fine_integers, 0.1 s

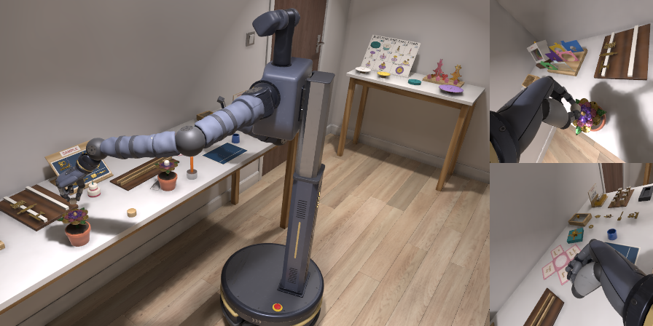R 423 -90 192, 87 10 -49, 4 -99 -13, 0, tips 21 44 81, 17 48 125, 7 44 75, -10 40 66, -22 39 59. L 587 639 183, 3 1 -100, -86 -52 -3, 6, tips 17 -30 124, 16 -59 125, 7 -45 63, -10 -42 56, -22 -42 51. Base. Camera -336 1563 1005, 27 -83 -49, -94 -34 4
42325,-8983,19151,-26042,399,-15078,0,2147,4371,8078,1746,4827,12470,662,4404,7473,-1036,4018,6616,-2238,3862,5937,58692,63886,18253,-27159,15322,-297,620,1666,-3044,12390,1606,-5850,12537,662,-4478,6321,-987,-4246,5582,-2207,-4199,5082,0,0,0

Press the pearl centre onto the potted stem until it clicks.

42325,-9017,19155,-26038,404,-15077,0,2193,4426,8108,1744,4825,12499,624,4363,7480,-1012,3992,6659,-2228,3864,5927,58636,64520,18421,-27206,15205,-258,0,2000,-6931,10493,2374,-2046,10233,655,-4422,6378,-1000,-4195,5640,-2155,-4158,5111,-1,0,-4
